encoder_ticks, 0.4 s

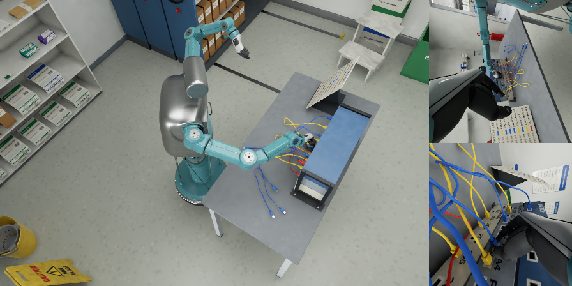R joints 82 27 -79 59 55 -38 -23, 743 -211 942, 49 -35 -80, 61 79 2, 8, tips 20 31 124, 17 63 125, 7 45 63. L joints 95 94 -55 118 124 -68 -74, 413 348 1192, 64 1 -76, -1 100 0, 15, tips 15 -26 124, 15 -68 125, 6 -44 74. Torso joints 298. Base. Camera 260 -1094 2526, -5 52 -85, 100 -4 -9
2984,2356,1152,2721,2671,1614,1789,8,20,31,124,17,63,125,7,45,63,3124,3115,1425,3392,3458,1270,1207,15,15,-26,124,15,-68,125,6,-44,74,298,0,0,2048

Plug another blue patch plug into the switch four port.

3039,2439,1155,2969,2610,1466,1942,14,16,26,124,16,67,125,7,43,73,3123,3115,1424,3393,3458,1271,1206,15,15,-26,124,15,-68,125,6,-44,74,299,0,0,2048
